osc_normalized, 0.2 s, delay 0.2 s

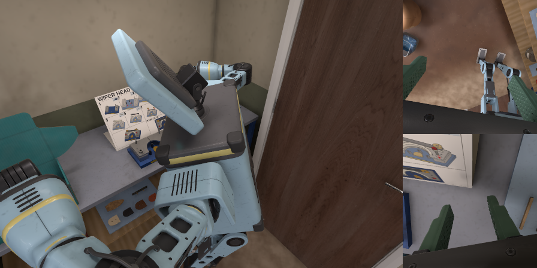R 180 -570 986, 12 2 -99, -47 -88 -7, 46. L 384 340 1185, 0 0 -100, 0 -100 0, 110. Base. Camera 31 620 1770, 1 -77 -64, -100 -4 3

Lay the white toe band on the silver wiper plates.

[-0.215, -0.193, 0.000, 0.001, 0.026, -0.119, 0.16, 0.000, 0.000, 0.000, 0.000, 0.000, 0.000, -1.00, 0.000, 0.000, 0.000]
